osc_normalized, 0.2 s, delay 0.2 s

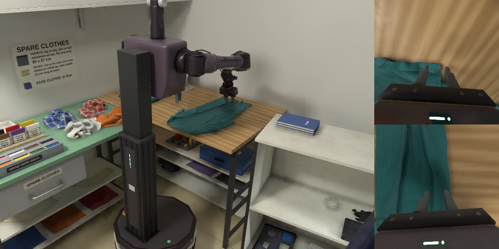R 632 -96 897, 31 0 -95, 8 -100 3, 36. L 464 214 881, 4 0 -100, 94 33 3, 40. Base. Camera -1058 -1090 1661, 70 56 -43, 63 -77 2

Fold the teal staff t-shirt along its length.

[-0.049, -0.042, -0.008, -0.007, 0.044, 0.063, 0.35, 0.000, 0.000, 0.000, -0.002, 0.004, 0.073, 0.28, 0.000, 0.000, 0.000]
